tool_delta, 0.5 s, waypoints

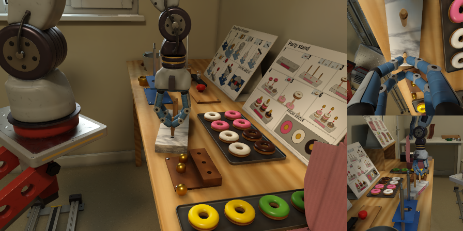R 3 312 665, 0 100 0, 100 0 -7, 4, tips 19 -10 147, 18 10 146, -18 6 144, -18 -6 144. Base. Camera 402, 1 41 91, 100 -2 0

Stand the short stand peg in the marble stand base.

R500499512500500500496t500506498i500490496m500495498r500504498 B500500500
